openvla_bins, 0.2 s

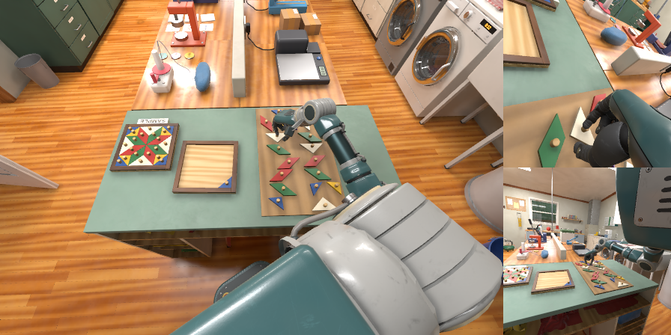R 114 -125 797, 0 49 87, -68 -64 36, 11, tips 15 28 125, 15 65 125, 7 43 75, -10 40 66, -21 39 59. Base. Head -32 60. Camera 695, 0 -49 -87

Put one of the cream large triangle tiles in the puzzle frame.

155 106 140 127 129 131 31 128 128 128 128 128 128 128 128 128 128 128 128 128 128 128 128 128 128 128 128
